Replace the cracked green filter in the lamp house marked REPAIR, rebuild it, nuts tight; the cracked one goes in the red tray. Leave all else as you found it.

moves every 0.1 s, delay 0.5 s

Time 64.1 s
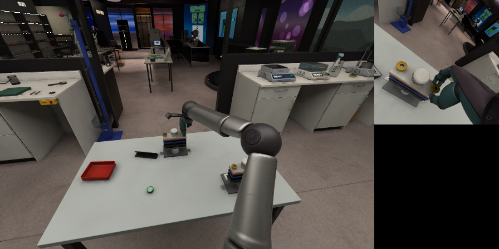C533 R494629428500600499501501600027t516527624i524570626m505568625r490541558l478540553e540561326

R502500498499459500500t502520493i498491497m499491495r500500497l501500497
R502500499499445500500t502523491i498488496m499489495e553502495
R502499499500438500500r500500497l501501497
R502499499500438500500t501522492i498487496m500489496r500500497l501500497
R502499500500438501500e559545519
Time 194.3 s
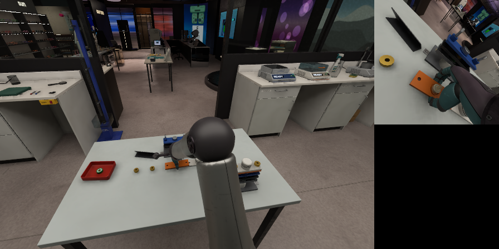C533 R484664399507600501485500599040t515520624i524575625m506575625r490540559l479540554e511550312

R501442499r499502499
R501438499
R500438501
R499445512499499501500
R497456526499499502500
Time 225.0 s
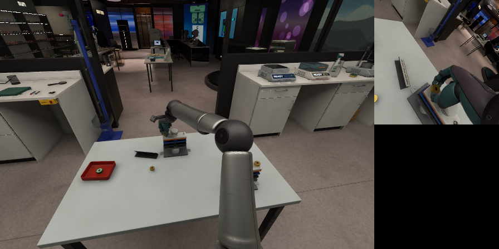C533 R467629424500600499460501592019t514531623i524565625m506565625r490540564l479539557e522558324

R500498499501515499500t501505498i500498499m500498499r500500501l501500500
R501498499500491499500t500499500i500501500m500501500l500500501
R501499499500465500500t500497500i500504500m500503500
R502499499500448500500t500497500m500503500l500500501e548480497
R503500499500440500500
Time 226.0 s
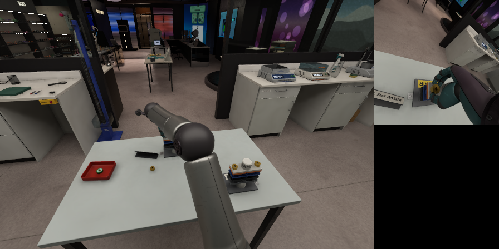C533 R467629424500600499514501599024t514528624i524567625m506567625r491540561l479540554e511557321

R502497500501477502500t500504500m500496500
R501499499500500501500t500499500i500497500m499500500e505504503
R500500498499524501500t500506499i500499500m500498499l500500499e486483487
R500500498499543500500t501515495i499494498m500493497r500500497l501500498
R500500498500555500500t502524492i498490497m500489496l501500497
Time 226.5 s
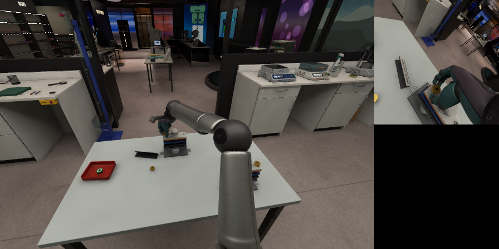C533 R467629424502600499438501579026t515527624i524568625m506567625r490540564l479539558e531563330

R499499498501560500500t503523491i498489496m499488495
R500498499501562500500t504522492m499487495r500500497l501500497e435490478
R500497500501564500500i499489497
R500497500501562500500r500500497l501501497
R500497500501552499500r500500497
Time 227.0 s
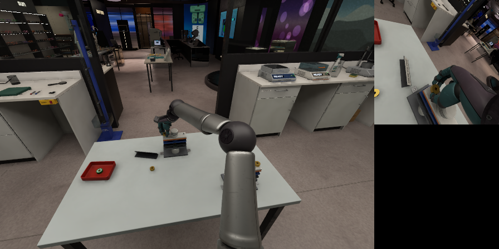C533 R467629424500600499441501581020t515530624i524565625m506565625r490541566l479539559e531563329

R500497499501537499500
R500497499501521499500r500501497l500500498
hold
hold
Rr500501498l500501499
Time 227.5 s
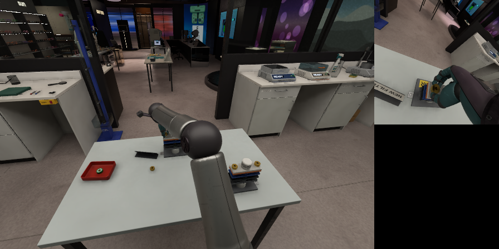C533 R467629424499600499535501594017t515532624i524564625m506564625r490540561l479539555e501560321

hold
hold
R501498499500491500500t504520493i498490497m500489496r500501499
R501498499500479500500t502509498i499496499m500495499
R502498499500461500500t500499500i500501500m500501500r500500501
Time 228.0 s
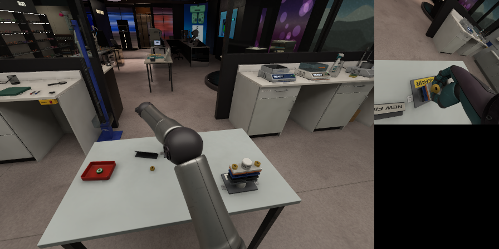C533 R467629424500600500557500582017t514532624i524564625m506564625r490541558l479540552e497564322

R502498499500447500500t499497500i500502500m500503500r500499501
R502499499500440501500t499496500i500504500m500505500e560486505
R502500499500438501500
R502500500500439501500i500502500
R502499500500439500500t501500500i500499500m501499500r500499504l500499503
R503498500500446501500t501504500i500496500m501495500r500499509l500498508
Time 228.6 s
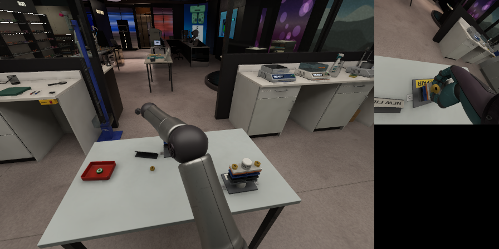C533 R467629424500600500531500595020t515530624i524565625m506565625r490542557l479541551e505558320

R504498500500456501500i500496500
R503499500500477502500i500496500m500495499
R502500499500500501500t500504499i499499500m500497499
R500500498500524501500t501514496i499494498m499494497r500500498l501501498
R500501498499543500500t502523492i498490497m499490496r500500497e466471475
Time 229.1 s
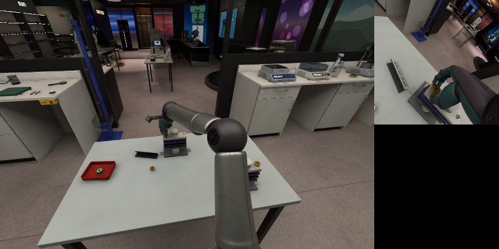C533 R466629424501600500445501583026t515527624i524568625m506568626r490541559l478540553e531563329

R499500498500555500500t502523491i498489496m499489495l501501497
R499500499500560500500t503523492i498488496m500488495r500500497l501500497
R499499499501562500500r500500497
R500498500501564500500t504522492l500500498
R500498499501562500500r500500497l500500498e441518499
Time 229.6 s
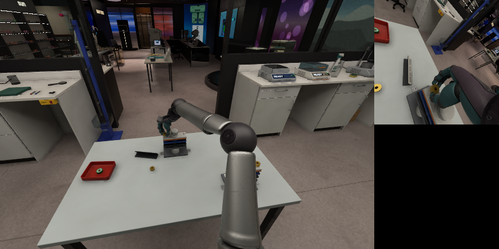C533 R467629424500600500435500576019t515531624i524564625m506564625r490540565l479539558e531562329

R500498499501552499500
R500498499501535499500t503515495i499493498m500492497
R500498499500510499500t501504499i500498499m500498499r500500501l500500501
R501498499500486499500t500498500i500502500m500501500
R502499499500461500500t500496500i500504500m500503500
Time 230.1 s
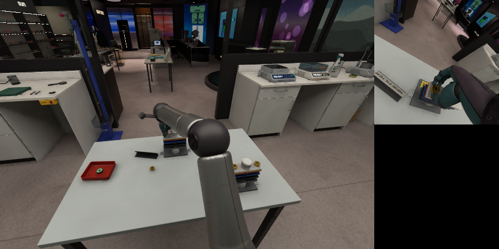C533 R467629424499600499518501598017t513531624i524564625m506564625r491540561l479540555e504558321

R502499499500446500500i500504500m500504500r500500501
R502500499500439500500t500498500
R502500499500438500500t500498500i500501500m500501500r500500501l500500501e566500517
R502500499500438501500t501498500r500500502l500500502
R503498500500439501500t502502501i500498501m500497501r499500505l500499505
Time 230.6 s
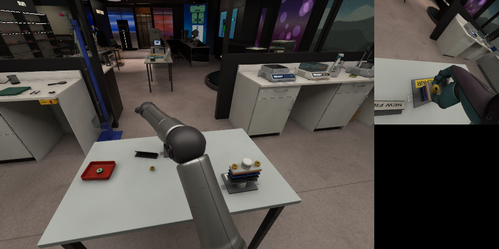C533 R467629424500600500543500590021t513529624i524565625m506565625r491540560l479540554e502560321

R503497501501448502500t502503501i500497501m500496501
R503497501501459502500i500496500m500495500
R502498500500482502500i499499500m500498499
R501499499500504501500t501510497i499495498m500495497r500501499l500501499
R500500498500529500500t502519493i498491497m500491496r500500497l501500497
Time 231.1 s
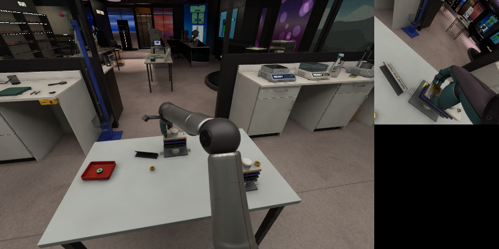C533 R467630424501600499457502590027t514526624i524568625m506568625r491540562l479540556e528560327

R499500497500546500500t502525491i498487496m499488496l501501497
R499500498500556500500m499489496r500500497
R499499498500560500500t503522492r500500497l501501497e437481473
R500499499500562500500m500489495
R500498499501565500500r500500497
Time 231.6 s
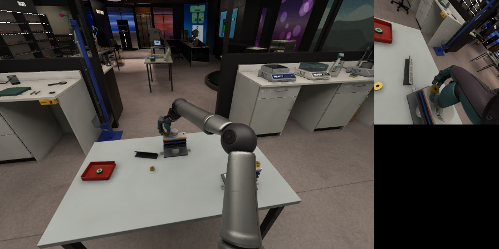C533 R467629424500600500428500570020t515530624i524565625m506564625r490540565l478539559e533565331

R499498499501561500500r500501497l500500498
R499498499501550499500
R499498499501530499500t502513496i499493498m500494498r500500499
R500498499501505499500t500501500i500499500m500499500r500499501l500500501
R501498499500480500500t500498500i500502500m500502500
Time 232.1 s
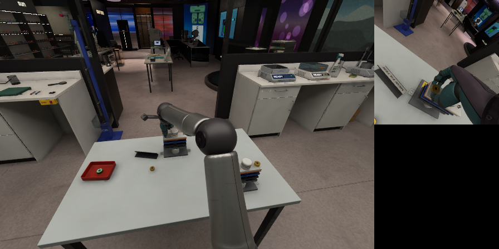C533 R467629424499600499502501600017t514531624i523564625m506564625r490540561l479540555e509557321

R502499499500458500500t501496500i500504500m500504500
R502499499500444500500i500504500r500500501e553482500
R502500499500439500500t500498500
R502499499500438500500t500498500i500501500r500500502l501500501
R502499500500439501500t500498500m500501500l500500502
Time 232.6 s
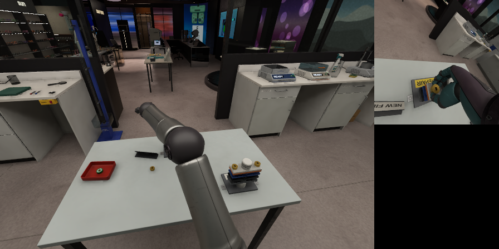C533 R467629424500600500550500587020t514530624i524565625m506564625r490540559l479540554e499561321

R502498500501441501500t500504500i500496500m500496500r500500505l500499505
R503497501501450502500t500504500
R503497501501463502500i500496500
R503498500500486502500t500499500i500501500m501500500
R501500499500509501500t501508498i499497499m500497499r500501499l501500499
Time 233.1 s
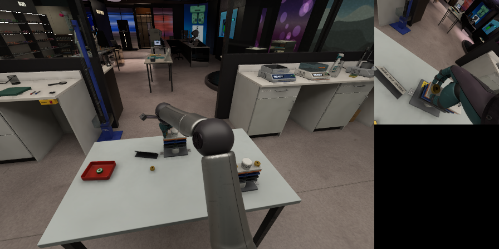C533 R467629424501600499471501596027t515526624i524569625m506568625r490540561l479540555e523558325

R500500498499532500500t502518495i499492498m500493497r500500497l501500497e477477481
R499500497499548500500t502524491i498488496m499489495
R499499498500557500500t503522492r500500497
R499499499501561500500t504522492i498488496m500488495r500500497l501501498
R499498499501563500500l501501498e434496482
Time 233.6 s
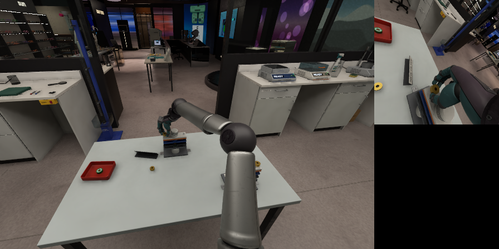C533 R467629424500600500424500565022t515528624i524565625m506565625r490540566l478539559e535567333

R499498500501565500500m500489496r500500497l500501498
R499498500501559499500r500500497l500500498
R499498500501547499500
R500498499501530499500r500501498l500501498
R500498499501516499500
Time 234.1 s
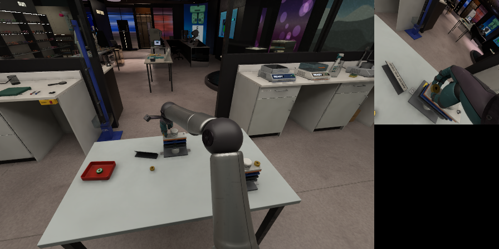C533 R467629424500600499488501599017t514532623i523564625m506564624r490540561l479540556e512556321

hold
Rt505522492r499501499l500501499
R501498499500500500500
Rt505521493
R501498499500494500500t502510497i499495499m500495498
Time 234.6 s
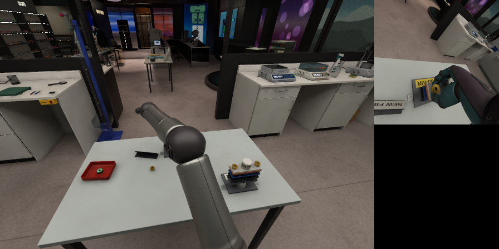C533 R467629424499600500553500585017t513532623i523564625m506564625r491540558l479540553e497563322

R501498499500485500500t499500500i500501500m500501500r501500501l500499500
R501498499500469500500t500498500i500502500m500502500
R501499499500452501500t500496500i500504500m500504500
R502500499500442501500
R503500499500438500500i500502500
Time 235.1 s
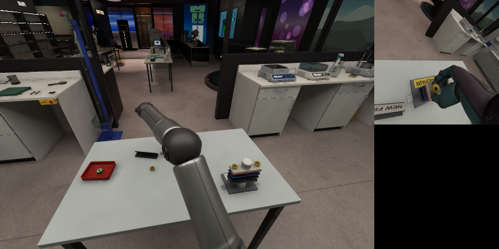C533 R467629424500600500557500582017t514532624i523564625m506564625r490541557l478542552e496564322

R503500499500438500500t500498500i500499500r499499502l501500502e568507521
R503499500500439500500i500499500r500498503l500500503
R503498501501442501500t501503501i500496501m501496501r499499508l501498508
R503497501501452502500
R503498500500467502500i500495500m500495500
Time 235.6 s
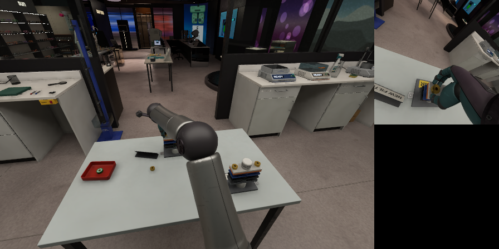C533 R467629424500600499512501599025t514528624i523568625m506568625r491541558l478541552e508557320

R502499499500491501500t501502499i500498499m500499499l500500501
R501500499499514501500t501511497i499494498m500495498r500500498l500501498
R500500498499537500500t502520493i499490497m500491496r500500497l500500497
R500500498500551500500t503524491i498488496m499489495l501500497
R500499498500558500500r500500497l501500497e441473470
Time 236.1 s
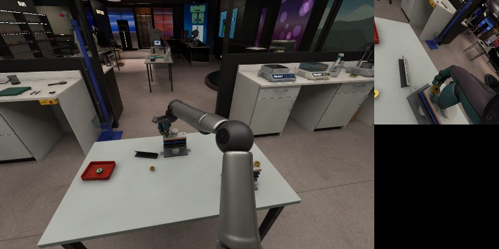C533 R467629424501600501428500570022t515528625i524565626m507565626r490540565l479539559e534566332

R500498499501561500500t503523492i498487496m499488495r500500497
R500498499501563500500l500500498
R500498500501564499500t503522492r500500497l500500498
R500498499501556499500
R500498499501544499500t503519494i498489497m500490497l500500498
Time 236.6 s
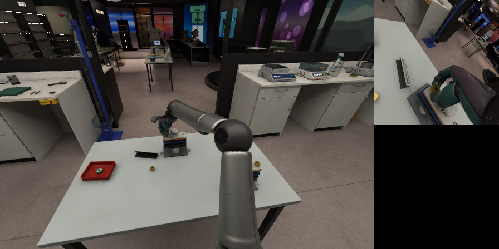C533 R467629424500600499449501586018t514531624i524564625m506564625r490540563l479539557e527560327

R500498499501520499500t501508498i499496499m500496499r500501500l501500500
R501498499500496500500t500499500i500501500m500501500r500500501l500500501
R501498499500470500500t500498500i500503500m500503500e527485496
R502499499500451500500t500496500i500505500m500505500r500500501
R502500498500441500500
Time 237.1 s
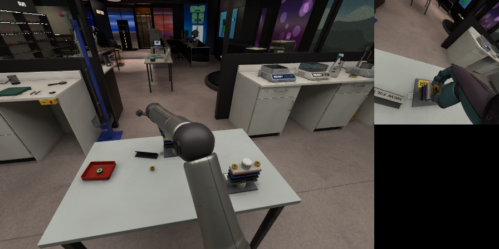C533 R467629424499600500542501591017t514531624i524563625m505564625r490540559l479539554e498561321

R502500498500438500500m500502500
R502500499500438500500t501498500r500500502l500500502
R502499500501438501500t501498500r500501503l500500503
R503497501501443502500t501504500i499494500m501495500r500500505l501500505
R503497501501454502500e544535532
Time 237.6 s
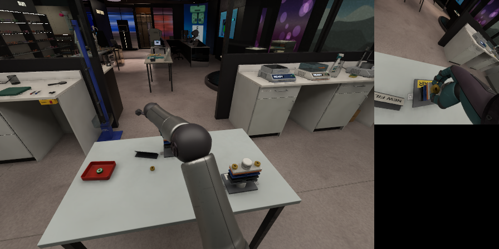C533 R467629424500600499518501598025t514528624i524567625m505568625r490540560l478539554e509557320

R503497500500472502500m501495500
R502499499500495501500t500499500i500499499m500499499l500500501
R501500499500519500500t500508498i499495498m500496498r500500499l500500499
R500500498500540500500t501517495i499490497m499492497r500500497l500500497
R500500498500553500500t502524492i498486496m499488495
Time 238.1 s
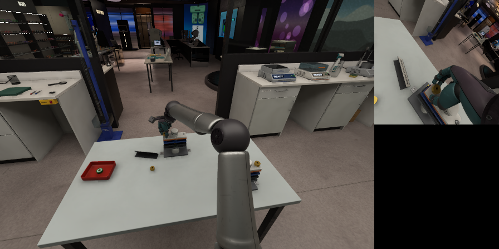C533 R467629424501600500435501576024t515527624i524566626m506567625r490540564l479539558e533564331

R500499498500559500500r500500497
R500498499501561500500t504522492i498487496m500488495r500500497l501501498
R500498500501563500500t505521492l501501498
R500498500501563500500r500500497l501501498e439517497
R500498499501554499500t505522492r500500497l500500498
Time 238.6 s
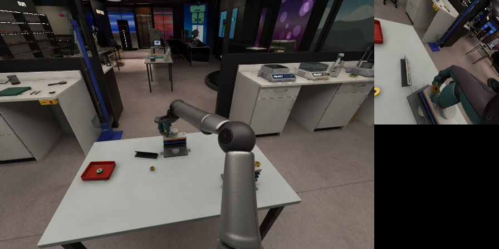C533 R467629424500600500445501584018t514531624i524563625m506564625r490540564l479539558e526559326

R500498499501540499500t503517495i498490497m499491497r500500498
R500498499500515499500t501506498i499497499m500497499r500500501l500500501
R501498499500491500500t500499500i500501500m500501500
R502499499500465500500t500497500i500504500m500503500
R502499498500448500500t500496500i500504500m500504500
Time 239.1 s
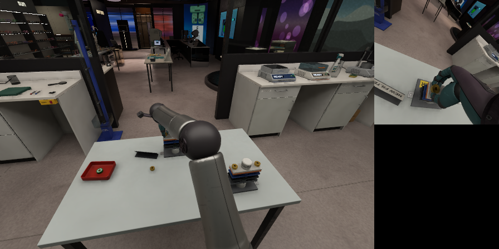C533 R467629424499600499532501595017t514531624i524563625m506564625r491540560l479540555e501560321

R502500498500440500500
R502500499500438500500e566497515
R502499500500438500500t501499500i500502500r500500502l500500502
R502498500501438501500t501500501i499499500m500499500r499500506l500499505
R502497501501445502500t501503501i499495500m500495500
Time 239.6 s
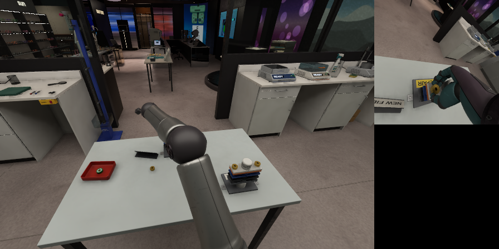C533 R467629424500600500532500595023t514528624i524565625m506566625r491540560l479540555e504558320

R503497501501456502500
R503498500500477502500t501505500m500495500
R502499499500500501500t501506498i500498499m500499499l500500499
R500500498500524500500t501515495i499493497m500495497r500500497l500500497
R499500498500543500500t502523492i498488496m500491496l501500497
